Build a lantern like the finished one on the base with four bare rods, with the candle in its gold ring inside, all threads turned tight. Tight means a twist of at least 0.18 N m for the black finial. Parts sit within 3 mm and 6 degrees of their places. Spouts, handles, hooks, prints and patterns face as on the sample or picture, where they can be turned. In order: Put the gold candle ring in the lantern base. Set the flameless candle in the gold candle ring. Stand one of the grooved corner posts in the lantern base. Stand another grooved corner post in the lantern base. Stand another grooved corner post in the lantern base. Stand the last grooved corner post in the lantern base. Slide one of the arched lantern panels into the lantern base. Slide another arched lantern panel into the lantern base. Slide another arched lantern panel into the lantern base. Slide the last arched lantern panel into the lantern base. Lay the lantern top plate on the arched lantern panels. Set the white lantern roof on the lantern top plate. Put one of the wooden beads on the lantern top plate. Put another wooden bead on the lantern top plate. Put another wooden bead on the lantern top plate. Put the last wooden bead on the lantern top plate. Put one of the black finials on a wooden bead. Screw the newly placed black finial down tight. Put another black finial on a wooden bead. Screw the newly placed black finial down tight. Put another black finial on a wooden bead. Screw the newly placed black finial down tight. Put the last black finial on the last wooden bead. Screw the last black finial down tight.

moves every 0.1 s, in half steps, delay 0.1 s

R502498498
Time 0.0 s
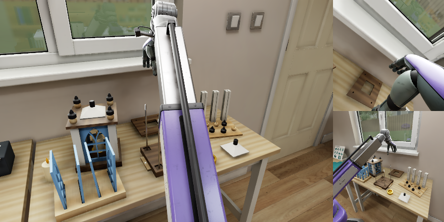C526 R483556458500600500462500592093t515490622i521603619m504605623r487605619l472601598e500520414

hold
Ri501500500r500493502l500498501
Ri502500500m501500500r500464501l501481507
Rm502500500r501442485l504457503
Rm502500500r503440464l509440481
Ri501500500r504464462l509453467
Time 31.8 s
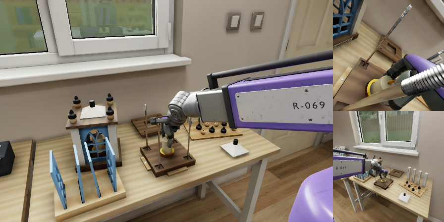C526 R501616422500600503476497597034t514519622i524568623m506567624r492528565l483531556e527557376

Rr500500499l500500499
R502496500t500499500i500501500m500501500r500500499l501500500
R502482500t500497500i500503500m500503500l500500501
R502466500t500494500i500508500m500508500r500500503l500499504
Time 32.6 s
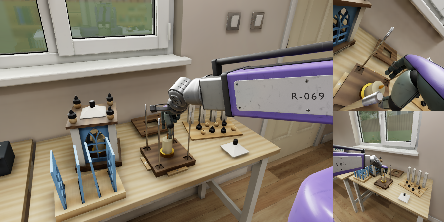C526 R501600422500600503476497597049t515514622i524578623m506579623r492530573l483531563e528544376

R526386514t500502500r500501503
R538392526498502500500r500501503l500501505
R556410544l500501502
R570430560498502500500l500501502
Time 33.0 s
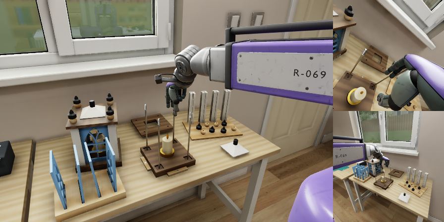C526 R508579427500600502477498597048t515516622i524578623m507579623r492531577l482532569e533527379

R574458578
R570480592500502500500
R558498604500502500500
R550510610
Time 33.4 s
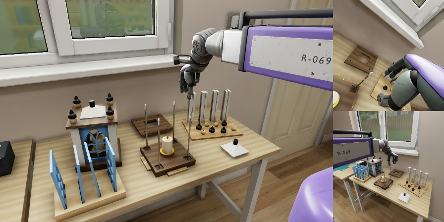C526 R521574444500600501478499598048t515516622i524578623m507579623r492531578l482533570e543522395

R540520612500502500500
R534526612500504500500
R526530612
R522534612500502500500
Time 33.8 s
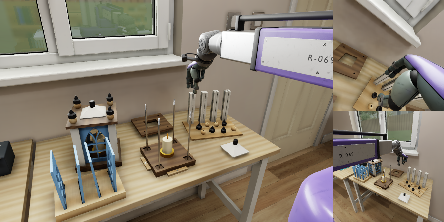C526 R528579466500600500480500598048t515516622i524578623m507579623r492531578l482533570e547526416

R516536604500502500500
R514538594
R508536570
R506530546
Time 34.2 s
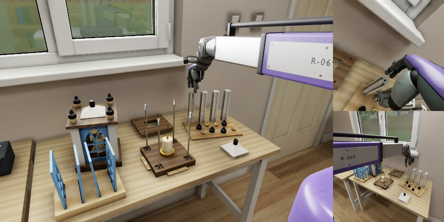C526 R531586485500600500481500598048t515516622i524578623m507579623r492531578l482533570e548533435

R502516520
hold
hold
hold
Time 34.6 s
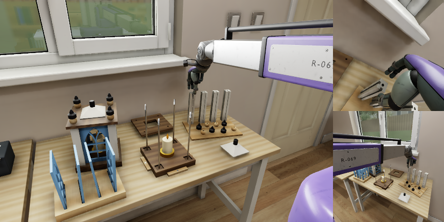C526 R531589488500600500481500598048t515516622i524578623m507579623r492531578l482533570e548535438

hold
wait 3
R500514496t500503500i500496500m500497500
R500528496t500504500i500495500m500495500
R502532498i500495500
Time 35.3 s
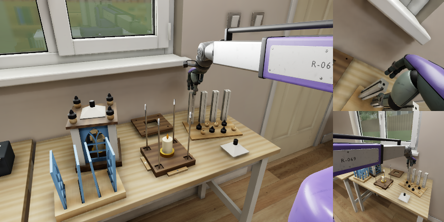C526 R531591488500600500481500598045t515517622i524576623m507577623r492531578l482533570e548536438

R502522500t500503500i500493500m500495500
R502510498t500504500i500493500m500495500
Rt500504500i500493500m500495500
R502498498t500505499i500493499m500495500
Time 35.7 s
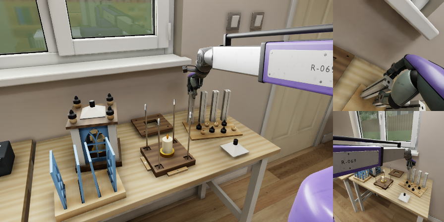C526 R531595488500600500481500598031t515522622i524567623m507570623r492531578l482533570e548540437

Rt500505500i500493499m500496500
Rt500505500i500494499m500495500
Rt500499500i500501500m500495500
Rm500495500
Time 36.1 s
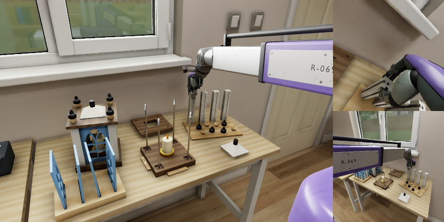C526 R531595488500600500481500598024t515525622i524563623m507564623r492531578l482533570e548540438

Rm500495500
Rt501510498i499497500m500498499l501500500
Rt502519495i499493499m499496498r500499496l501499497
Rt502523493i498491498m499493496
